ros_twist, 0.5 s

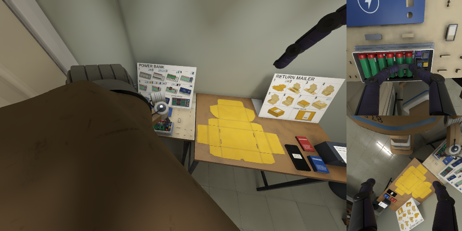R 277 55 600, 0 0 -100, 0 100 0, 126, tips 0 -74 146, 0 74 147. L 194 468 41, 0 0 -100, 78 -62 0, 21, tips 0 18 145, 0 -20 145. Base. Head 60 52. Camera 48 63 685, 30 53 -79, 87 -50 0

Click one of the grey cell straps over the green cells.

right_twist: {linear: {x: 0.002, y: 0.006, z: -0.001}, angular: {x: 0.00, y: 0.00, z: 0.00}}
right_gripper: {position: 0.126}
right_thumb: {thumb_x: 0.000, thumb_y: 0.000, thumb_z: 0.000}
right_index: {index_x: 0.000, index_y: 0.000, index_z: 0.000}
left_twist: {linear: {x: 0.001, y: 0.004, z: 0.025}, angular: {x: 0.00, y: 0.00, z: 0.00}}
left_gripper: {position: 0.027}
left_thumb: {thumb_x: 0.000, thumb_y: 0.025, thumb_z: 0.007}
left_index: {index_x: 0.000, index_y: -0.032, index_z: 0.010}
cmd_vel: {linear: {x: 0.000, y: 0.000}, angular: {z: 0.000}}
head: {pan: 0.00, tilt: 0.00}
